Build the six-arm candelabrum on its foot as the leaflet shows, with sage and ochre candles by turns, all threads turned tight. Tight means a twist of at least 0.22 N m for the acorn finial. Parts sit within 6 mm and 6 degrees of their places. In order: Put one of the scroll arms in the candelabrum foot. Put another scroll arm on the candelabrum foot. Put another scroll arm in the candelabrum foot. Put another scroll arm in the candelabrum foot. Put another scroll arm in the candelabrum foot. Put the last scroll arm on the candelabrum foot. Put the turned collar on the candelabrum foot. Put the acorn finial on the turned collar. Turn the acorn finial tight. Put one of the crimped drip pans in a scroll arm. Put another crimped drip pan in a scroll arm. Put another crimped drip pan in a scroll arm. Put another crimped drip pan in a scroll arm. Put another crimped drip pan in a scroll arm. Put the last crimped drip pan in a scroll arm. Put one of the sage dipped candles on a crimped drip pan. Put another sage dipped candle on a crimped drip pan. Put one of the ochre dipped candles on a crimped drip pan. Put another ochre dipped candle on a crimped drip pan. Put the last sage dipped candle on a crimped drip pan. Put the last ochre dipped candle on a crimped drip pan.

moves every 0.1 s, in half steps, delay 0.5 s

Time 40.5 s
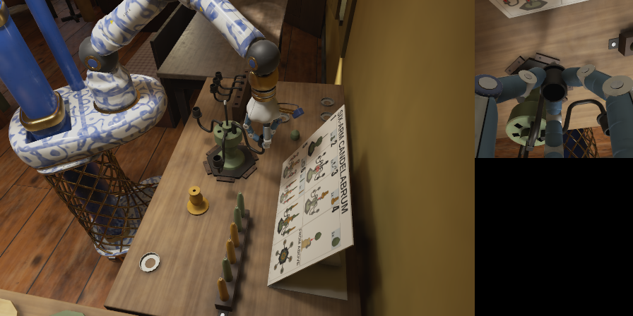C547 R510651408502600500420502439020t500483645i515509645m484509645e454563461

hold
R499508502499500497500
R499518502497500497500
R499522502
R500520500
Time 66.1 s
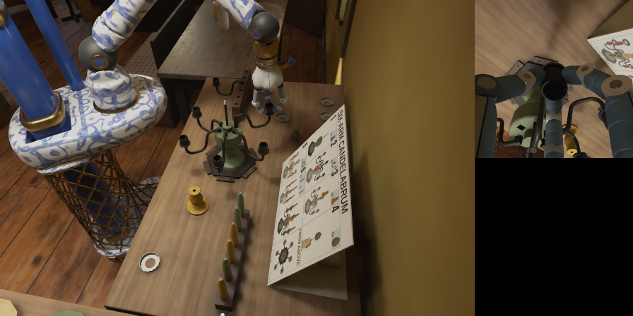C547 R516649443507600501507500400020t500482645i516508646m485509645e450559486

R497508501
hold
R500502500
hold
hold
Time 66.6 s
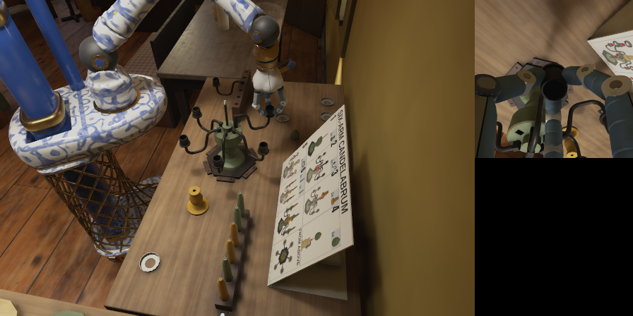C547 R517651443507600501507500400020t500482645i516509646m485508645e450560486

R500490500500500500500
R502482501499500502500
R502480501
R502482501499500502500
R502486501
hold
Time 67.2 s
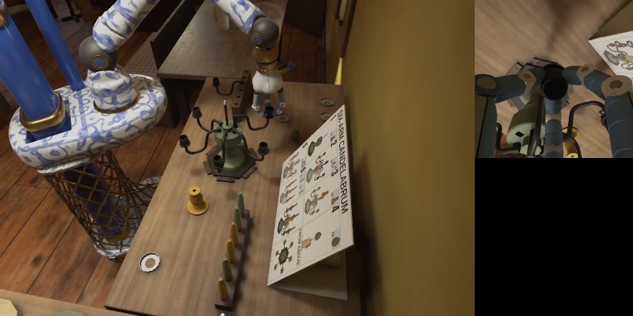C547 R516652443507600500507500400020t500482645i516509646m485508645e451560486

Ri473484480m528484479
hold
hold
R498500499500492500500
R498502499500486500500
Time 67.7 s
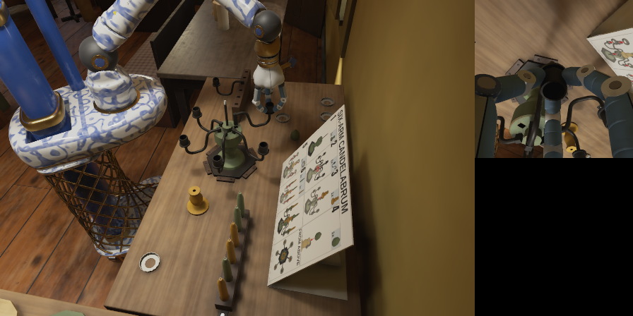C547 R517648443506600500507500400020t500482645i515509646m484508646e450560486

R498504499500490500500
R500508500
R500508500
R500508500
R500506500
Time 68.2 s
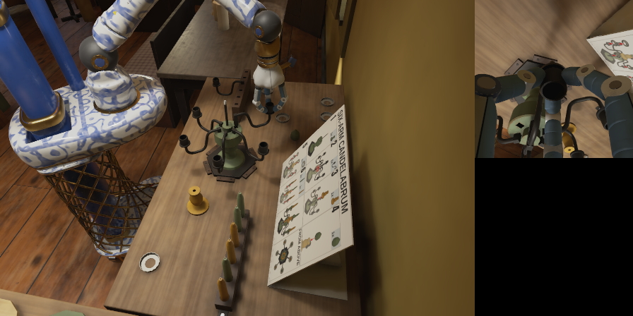C547 R517648443506600500509500400020t500482645i515509646m484508646e450560486

R500508500
R498508499
R498508499
hold
hold
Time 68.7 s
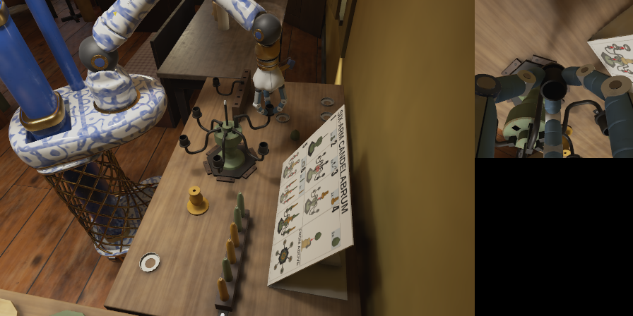C547 R517650443506600500514500401020t500482645i515509646m484508646e450560486

R500500500
hold
R500498500
R500492500500500500500i473484480m527485480
R502484501499500502500
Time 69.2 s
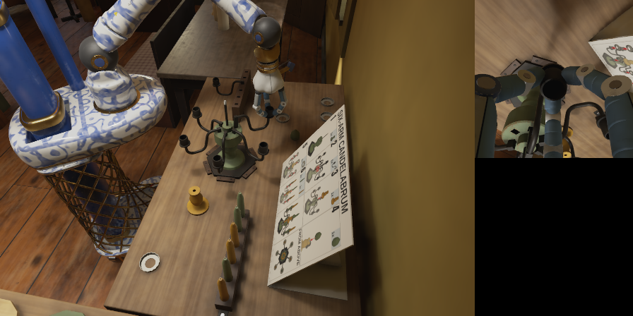C547 R516652443505600500513499401020t500482645i515508646m485508645e451561486

R502480501
R502480501499498502500
R500486500
R500494500499500502500
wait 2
R498500499503504497500
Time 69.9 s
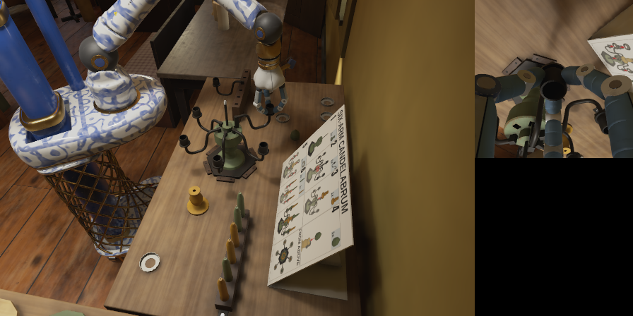C547 R517649443504600500513499401020t500482645i515508646m485508645e451560486

R497502497506508496500
R497506497504508495500
R500508500
R499508502500500500500
R500506500
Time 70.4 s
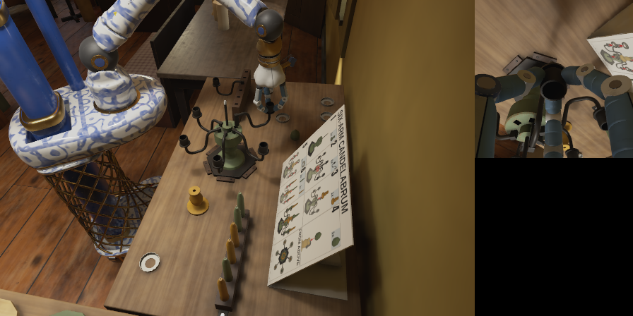C547 R517648443504600500514499401020t500482645i515508646m485508645e451560486

R501508498
R500508500
R500508500
R500508500
hold
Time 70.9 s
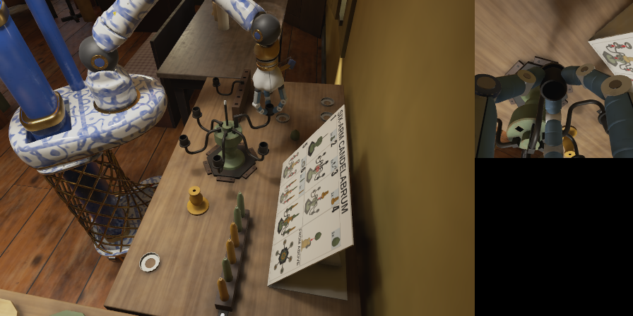C547 R516650443506600502510501400020t500482645i516508646m485508645e450559485

hold
hold
hold
hold
hold
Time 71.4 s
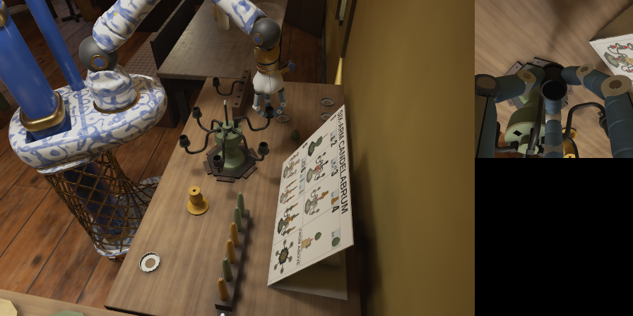C547 R517652442506600502510501400020t500482645i515508646m485508645e451560485

hold
R497508501501500498500
R497518501502500496500
R498522499502500496500
R498520499
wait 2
Rt500523487i472485480m526484481
R500500500
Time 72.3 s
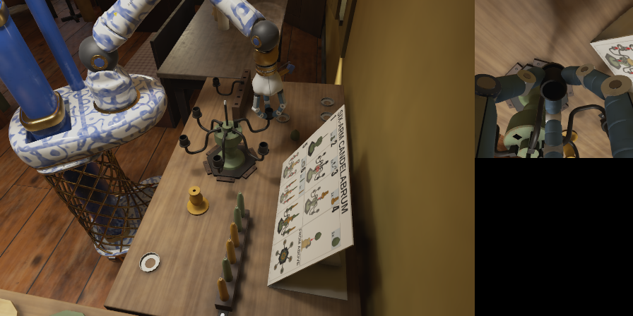C547 R516654443507600502510502401020t500482645i515508646m485508645e451560485

Rt500517491i478488486m521487487
Rt500506497i492495496m508495496
Rt500499500i501500500m500501500
Rt500499500m499501500
Rt500499500i501501500m499501500
Rt500498500i501501500m499501500
Rt500495500i505503500m495503500
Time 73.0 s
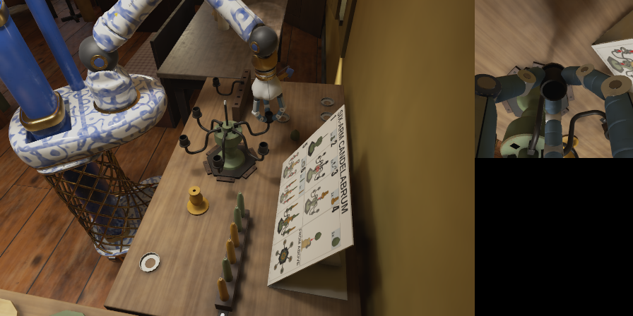C547 R516657443508600503510502401020t500482645i515508646m485508645e452561485

Rt500493500i506504499m494503500
Rt500495501i505504500
Rm497502501
hold
hold
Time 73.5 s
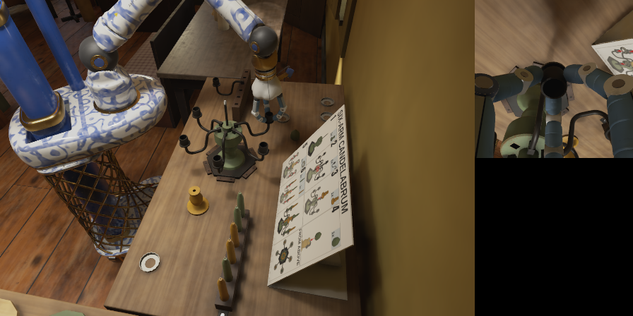C547 R516657443508600503510502401025t500479646i518510647m483510646e452561485

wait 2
R500496500
R500482500
R499466502500498500500
R489464515500488500500
R479472535497474501500
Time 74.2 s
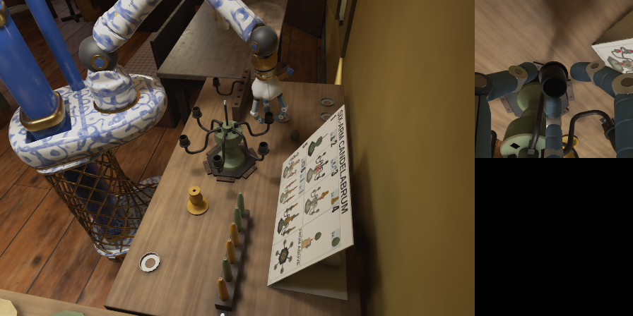C547 R516657443508600503510502401039t500472647i524514646m476514647e452561485

R465486565496456500500e459468533
R451500588495440502500
R441510601494430504500
R439516607496426505500
R438522609496426505500
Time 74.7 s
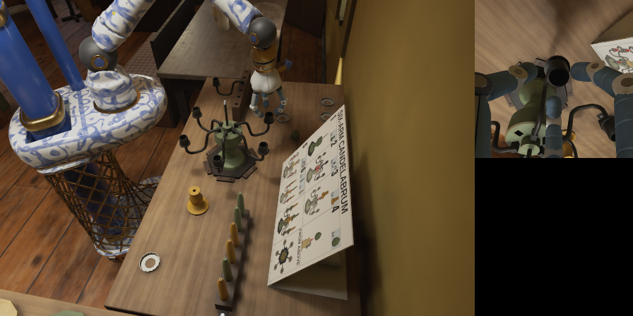C547 R515651445508600503516502401039t500473647i524514646m476514647e449558485

R439524607497426503500
R439524607498426504500
R439526607498426506500
R439526607498426506500
R439526607500428504500
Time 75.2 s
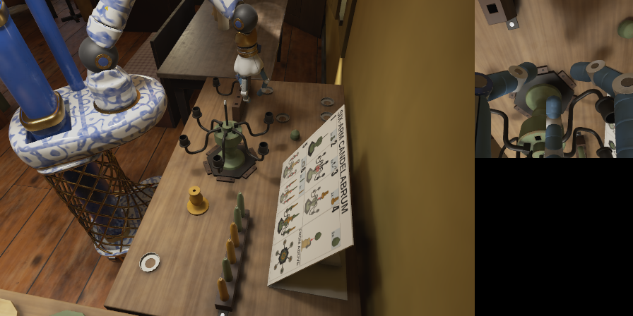C547 R501653469505600502567498426039t500473647i524514646m476514647e436549493

R440526605500428504500e478500528
R440526605500426504500e481504531
R443524602500430504500e486504529
R448520591502438505500e490506524
R461512570503452503500
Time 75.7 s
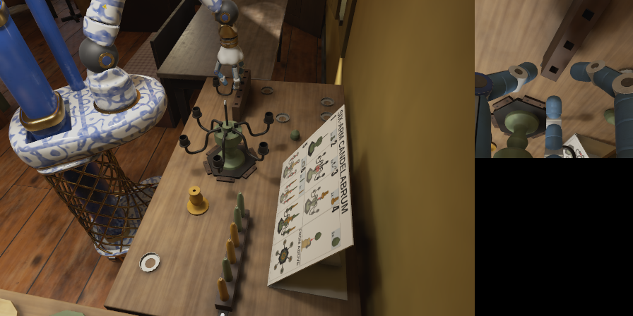C547 R486660498501600501599499485039t500473647i524514646m476514647e425544498

R471506549503466503500
R486502524502482501500
R495500507
hold
hold
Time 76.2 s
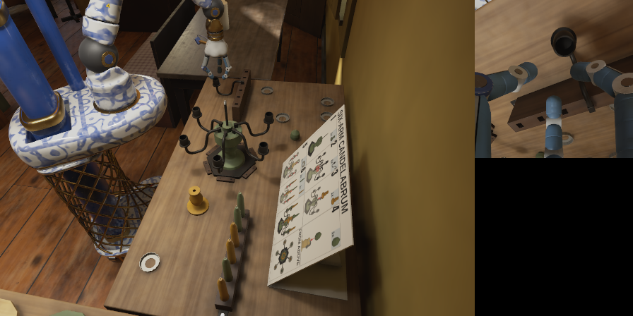C547 R471666523497600500589502545039t500473647i524514646m476514647e420544506

R500520500
R500542500
R500552500
R500544500500498500500
R498526499
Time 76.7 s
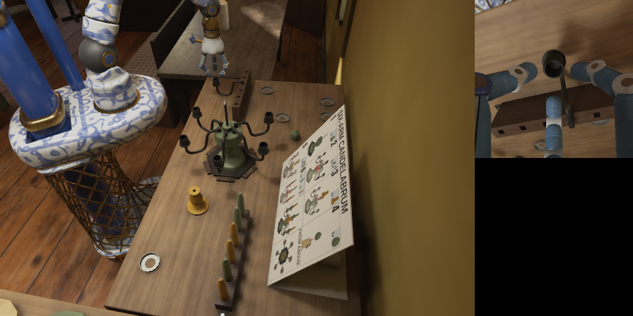C547 R469667528497600501584502555039t500473647i524514646m476514647e419545507

hold
hold
R500500500
Rt500503500i498499500m503498500
Rt500509500i493496500m508496500
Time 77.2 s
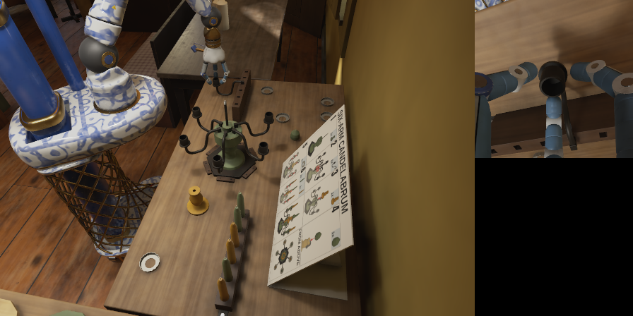C547 R469676528497600500583503555039t500473647i524514646m476514647e424549511

Rt500505500i497498500m503498500
Rt500507497i490494496m510494496
Rt500502500i499499500m502498500
Rt500504500i497498500
Rt500503499i496498499m506497498
Rt500513493i483490491m519489489
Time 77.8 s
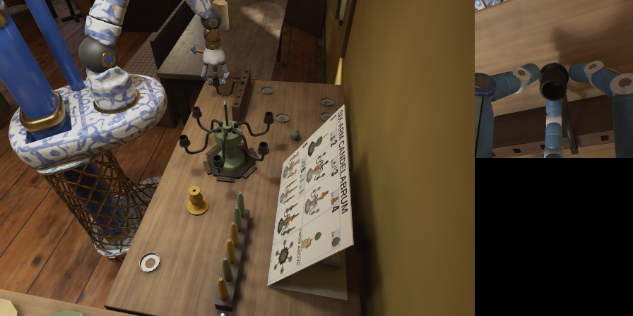C547 R469677528497600500583502555030t500478647i521512647m480512647e425550511

Rt500521487i474485481m529484479
Rt500522487i473484480m529483478
R500498500t500519490i476486484m526485482
R500498500500500496500t500513494i482490490m520488488
R497496501498500488500
R497492501499500487500t500514493
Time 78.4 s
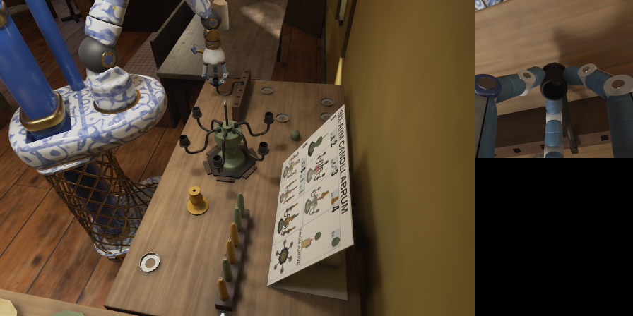C547 R469677528497600500583502555021t500482645i516509645m484509646e425550511

R498484499498500488500m520488487
R500470500499500493500t500516492i480488487m524486484
R501454498499502497500t500514493i482490489m521488486
R505444487500510500500
R511440472500520500500t500515492i481489488m522487485
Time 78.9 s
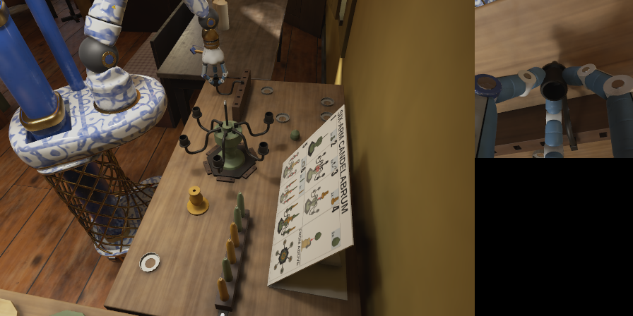C547 R469677528502600500583499555020t500482645i516509645m484509646e423549512

R523438444500542500500t500517491i478488486m525485483
R532438420502562501500t500520489i476486484m527484480
R539442404502574501500t500520488i474485482m529483478
R542448398502576501500
R542454396499578502500e504494480
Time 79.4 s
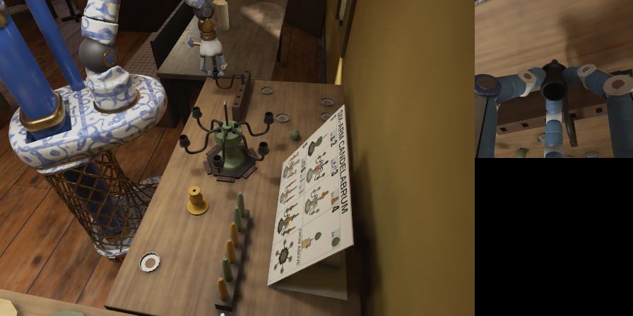C547 R469666526506600499586496551020t500482645i516509645m484509646e416544508

R541460394499580502500e511500489
R541466394499580502500
R541470394499580502500
R542476398497578501500
R538486407498570499500
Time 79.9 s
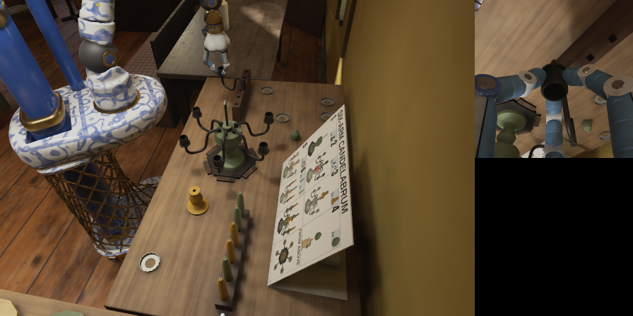C547 R478652504504600499600496495020t500483644i515509645m484509646e413538498

R526502431498552499500
R516512457498532499500
R508512480498516499500
R504506491498506499500
hold
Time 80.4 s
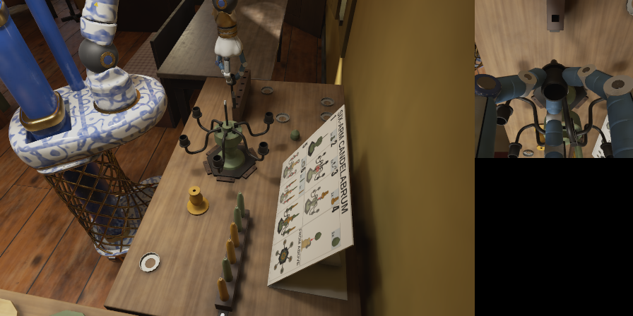C547 R488644477500600498572499430020t500483644i515509645m484510646e419539495

R500500500498500499500
hold
hold
R498504495t500519490m529483477
R497508492
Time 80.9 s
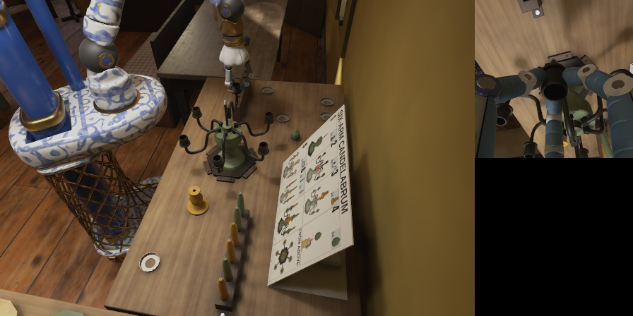C547 R491646468500600498555498416020t500483644i515509645m484510646e425543495

R496512490501498498500
R496512490
R499510493
R501510498
R500508500
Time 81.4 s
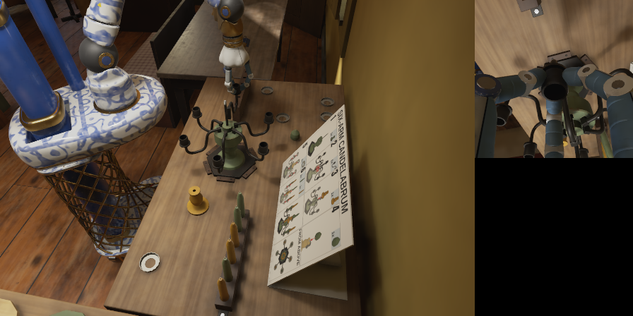C547 R490647468500600497555498416020t500483644i515509645m484510646e426543496

R498506499
R500506500
R500508500
R500508500i474486483
R499508497
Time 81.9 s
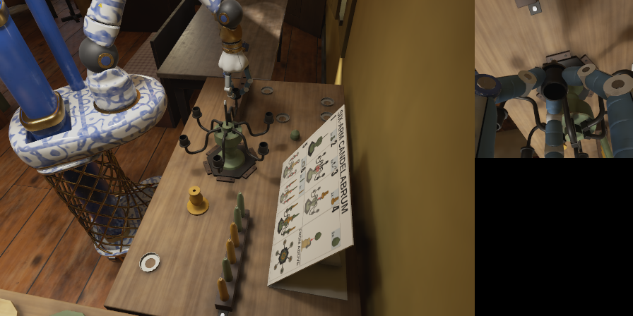C547 R490650466501600498556498417020t500483644i516509645m485509645e427543495

hold
R500502500
hold
hold
R500508500503500499500
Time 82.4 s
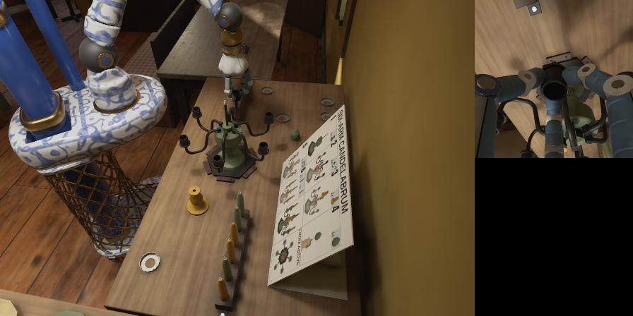C547 R490652466501600498556497417020t500483645i516509645m485509645e428544495

R499518497504500500500
R499522497
R501518498
R500510500501500498500
hold
hold
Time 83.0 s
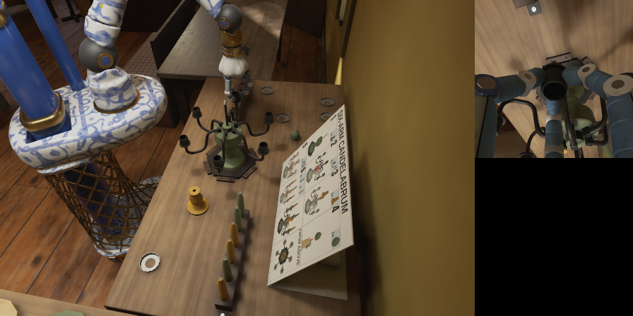C547 R490654466501600498556498417020t500483645i516509645m485509645e429544495

hold
R500500500t500510495i486493493m516491491
Rt500499500i499500500m501500500
Ri501500500m499500500
Rt500499500i501501500m499501500
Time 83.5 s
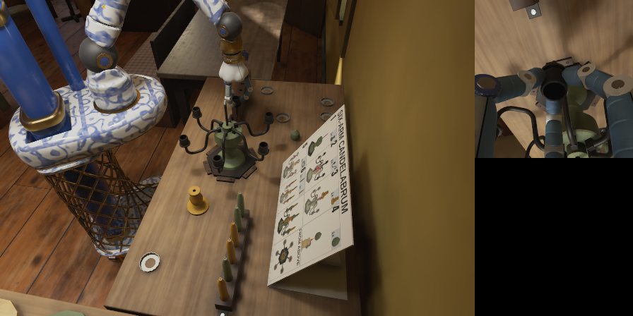C547 R490657466502600500556499417020t500483645i516509645m485509645e431546494

Rt500499499i501501499m499501499
Rt500498499i502501499m499501499
Rt500490501i508505500m491505500
Rt500484502i513507501m487507501
Rt500487502
Rt500492501
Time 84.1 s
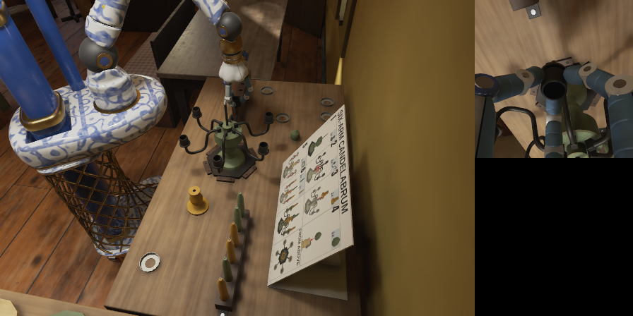C547 R490658466502600500556499417024t500480645i518510646m483510646e431546494

Rm496502500
hold
Ri501501501
hold
hold
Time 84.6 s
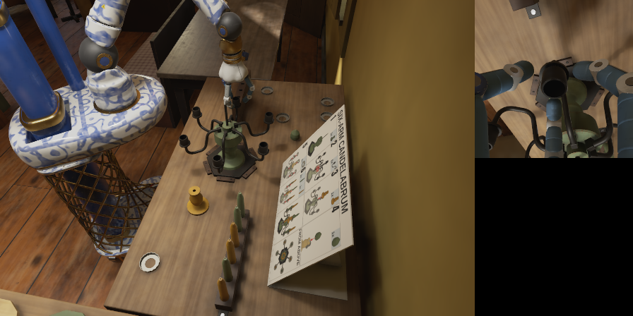C547 R490658466502600500556499417049t500466646i528516646m472516646e431546494

hold
R500490500
R500472500
R493452491
R479434478
R460428460499498502500e444464473
R443432438e436462461
R433440421499498502500e435464448
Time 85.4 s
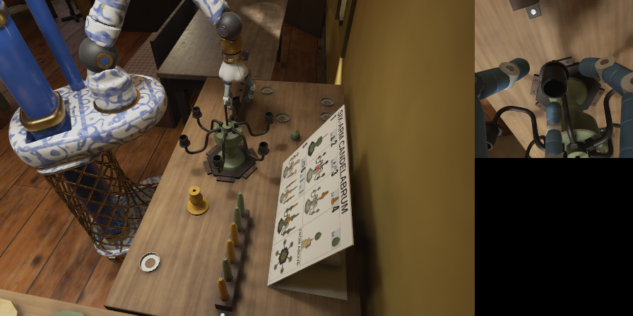C547 R490657466502600500556499417057t500464647i532518647m468518646e431545494

R431450409499496502500
R434462402499496502500
R439472395498496504500
R448484390
R456498385498498504500
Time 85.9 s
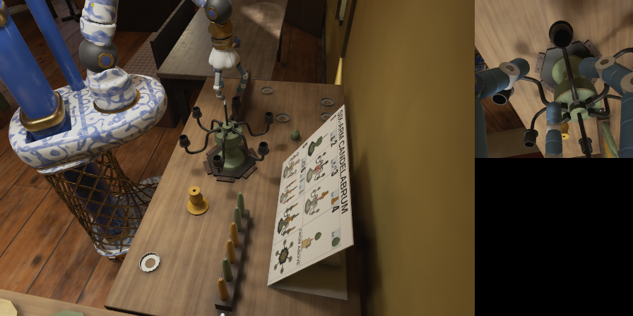C547 R482641458502600500556499417057t500464647i532518647m468518646e418537488

R463514383499496502500
R472530383499496502500
R481548387
R490564392499498502500
R496580403
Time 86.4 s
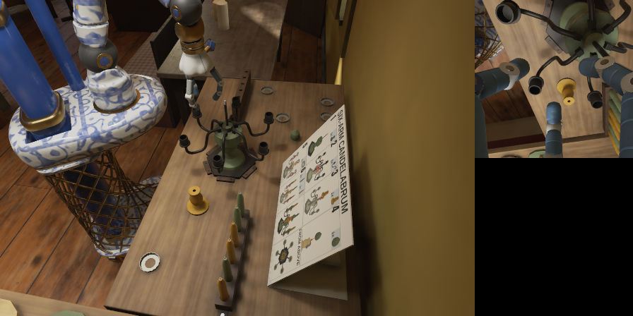C547 R466632432502600501559499419057t500464647i532518647m468518646e407532475

R499592418498498499500
R501600434
R502600447498498499500e556560443
R502588464e544552455
R502566479
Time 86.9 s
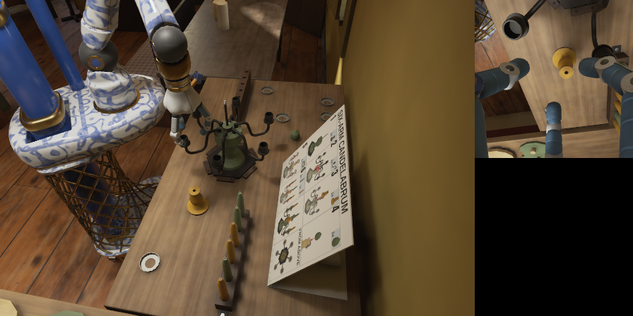C547 R459641404500600501561501421057t500464647i532518647m468518646e427540466

R502540490
hold
hold
R500500500
hold
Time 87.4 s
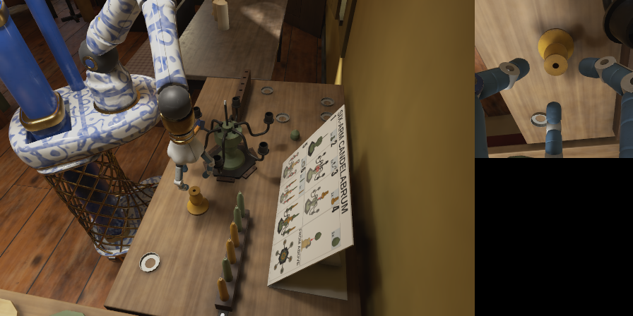C547 R459665387499600501562501422057t500464647i532518647m468518646e444555450

hold
R499516502
R498534504
R497550501
R499554502
R499552502
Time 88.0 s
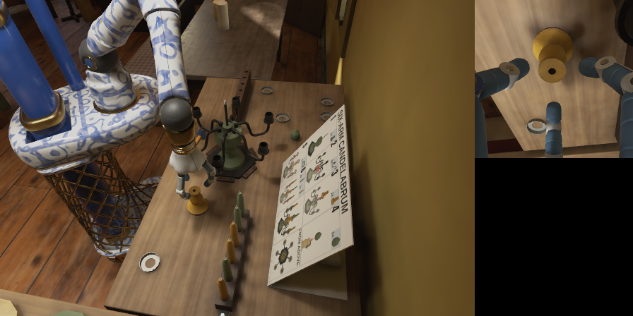C547 R459670386500600500562500422057t500464647i532518647m468518646e445558448

R500542500
R500524500
hold
hold
R500500500
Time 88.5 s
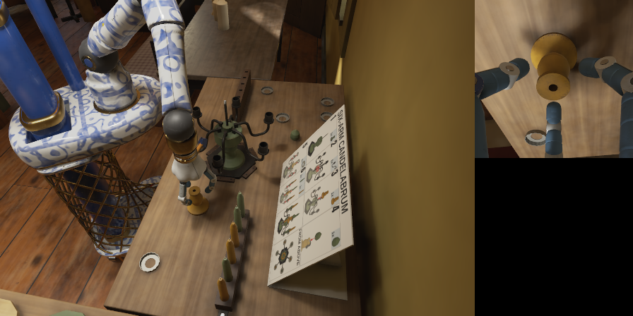C547 R459680386499600500563501422057t500464647i532518647m468518646e448562444

Rt500503500i497498500m502499500
Rt500508500i492495500m507496500
Rt500512500i489494500m510494500
Rt500510500i493496500m510494500
Rt500505500i495497499m504498500
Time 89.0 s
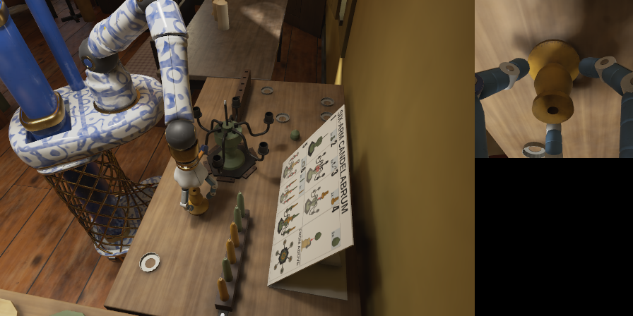C547 R459685386500600500562500422057t500464647i532518647m468518646e449565442

Rt500501500i499499499m501499500
R500496500t500505498i493496497m505497498
R500480500t500510496i488493495m511494495
R499460502t500514494i482490492m517490492
R498432510m516491492
R495410522i485492493m515492493
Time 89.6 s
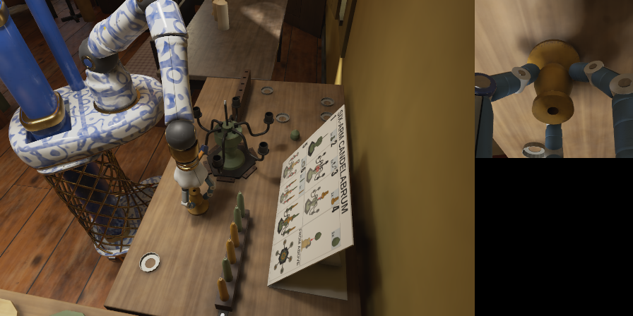C547 R459685386500600500562500422035t500475647i523513647m478513646e449565442

R494396536t500510496i487493494m513493494e462438562
R493394549t500509497i488494495m512494495e453436572
R497396559t500508497i489494495m511494495e444438574
R499398566t500507497
R507400572501500503500i491495496m509495497
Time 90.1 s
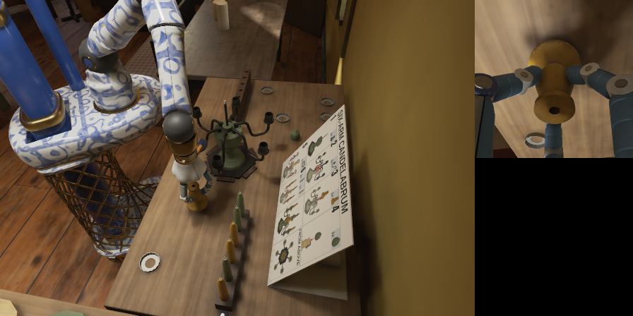C547 R459678387500600500563500422027t500479645i518510645m480511645e447560445

R515404573t500505498i492496497m508496497
R526408573m507496497
R537410573
R552416569t500504498i493497497m506496497
R566422566
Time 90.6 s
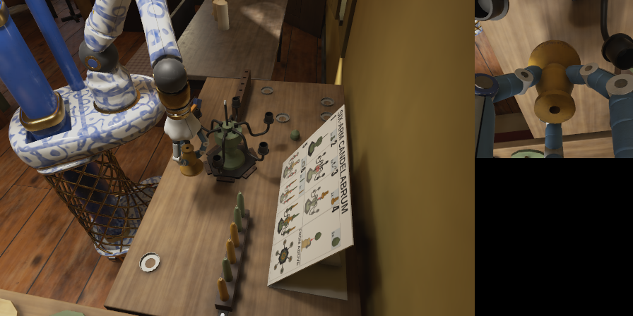C547 R458651400501600500562499422027t500479646i518510645m480511645e433544463

R576436557t500504499m506497498
R575454548t500505498m507497497
R561478531t500506498i491495496m509496496
R540498518e536516517
R520506508i492496496m508496497e523510512
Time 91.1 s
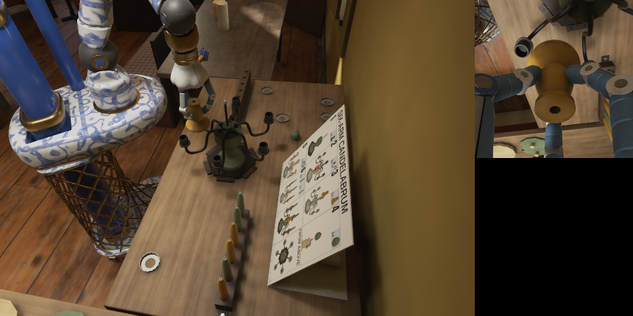C547 R466627418500600500562500422028t500479646i518511646m480511646e415534474

R509504504
hold
R500500500
hold
hold
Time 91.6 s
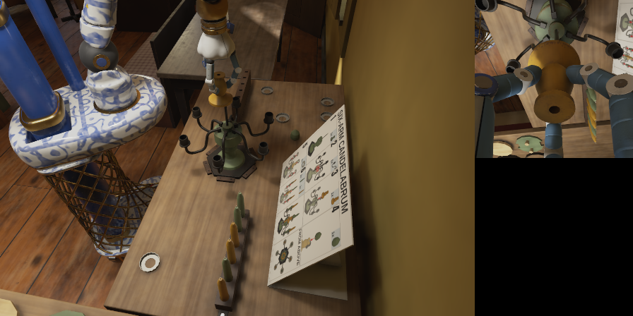C547 R482618428499600500562501422028t500478646i518510646m480511645e421537479

R502506512
R502512522
R502512520
R501510507
R500514500
R500514500
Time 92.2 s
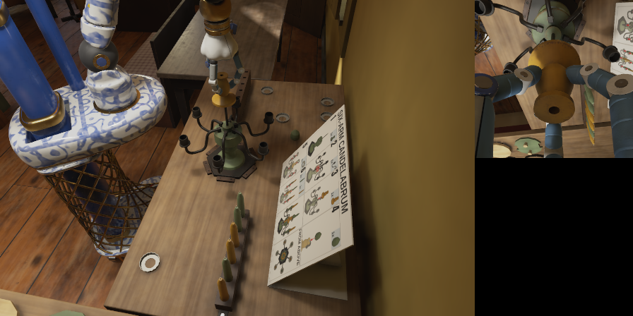C547 R483618429499600501562501422028t500479646i518510645m480511646e423538479

R500510500
hold
hold
hold
R500518500
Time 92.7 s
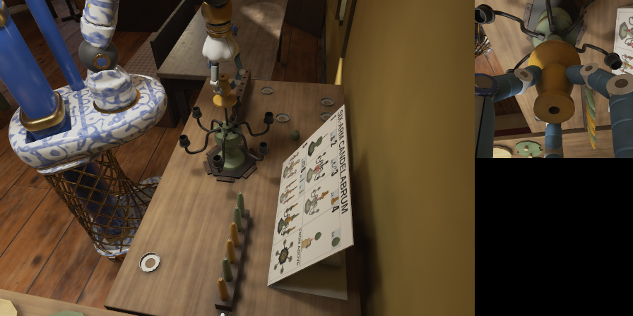C547 R483622432499600501562501422028t500479646i518510645m480511646e422538480

R500538500
R500556500
R498562499
R497566501
R500560500
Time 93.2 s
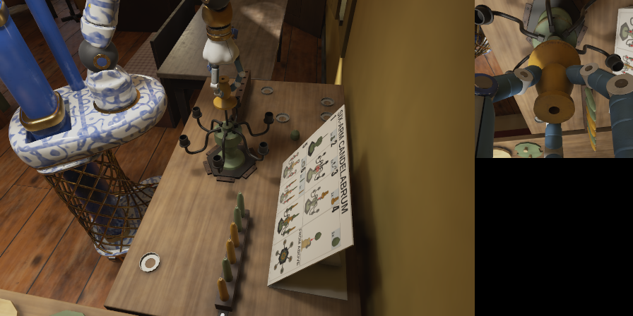C547 R483623432500600501562501422028t500479646i518510645m480511646e423538480

R500546500
R498532499
hold
R500504500
hold
